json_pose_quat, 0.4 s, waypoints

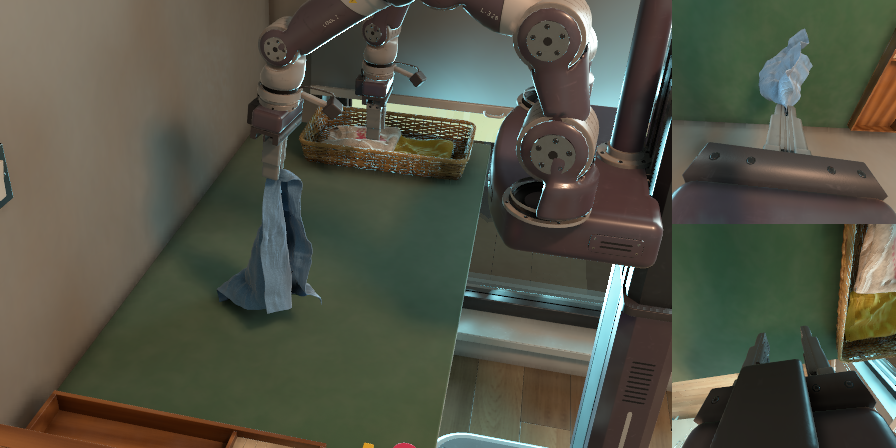R 414 -311 965, 1 -1 -100, 0 -100 1, 46. L 503 143 1085, 11 -1 -99, 13 99 1, 3. Base. Camera 127 1312 1744, 19 -83 -53, -97 -24 2
{"right": {"position": [0.414, -0.311, 0.965], "rotation": [0.004, 1.000, 0.002, 0.003], "gripper": 0.046}, "left": {"position": [0.503, 0.143, 1.085], "rotation": [0.053, 0.064, 0.997, 0.001], "gripper": 0.003}, "base": [0.000, 0.000, 0.000]}

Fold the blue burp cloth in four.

{"left": {"position": [0.484, 0.085, 1.103], "rotation": [0.051, 0.102, 0.993, -0.007], "gripper": 0.000}}
